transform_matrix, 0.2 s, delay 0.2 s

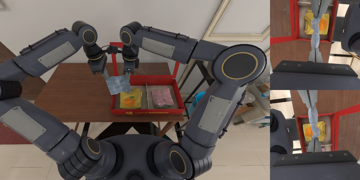R 420 38 249, 0 13 -99, 100 0 0, 3. L 419 153 252, 0 -11 -99, -100 0 0, 2. Base. Head 0 54. Camera 45 -1 650, 58 0 -81, 0 -100 0
right matrix: 0.003 1.000 -0.001 0.420 0.992 -0.003 0.126 0.038 0.126 -0.001 -0.992 0.249; gripper: 0.003
left matrix: -0.003 -1.000 -0.002 0.419 -0.993 0.003 -0.114 0.153 0.114 0.001 -0.994 0.252; gripper: 0.002
base: 0.000 0.000 0.000
head: 0.001 0.948

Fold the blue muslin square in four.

right matrix: 0.003 1.000 -0.001 0.420 0.992 -0.003 0.125 0.036 0.125 -0.001 -0.992 0.249; gripper: 0.000
left matrix: -0.003 -1.000 -0.002 0.420 -0.993 0.003 -0.117 0.151 0.117 0.001 -0.993 0.252; gripper: 0.000
head: 0.003 0.948
